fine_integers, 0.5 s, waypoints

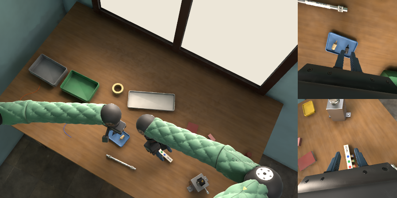R 574 -273 55, -23 -54 -81, -92 39 0, 43. L 602 -13 47, 0 0 -100, 17 99 0, 19. Camera 242 -249 1471, 36 9 -93, 33 -94 4
57356,-27333,5471,14222,-21511,4571,4301,60215,-1347,4721,-2677,-31290,1,1909

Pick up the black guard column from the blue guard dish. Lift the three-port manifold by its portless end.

57343,-28190,3940,14180,-21449,4621,3401,60378,-1473,3588,-2676,-31284,-7,1909
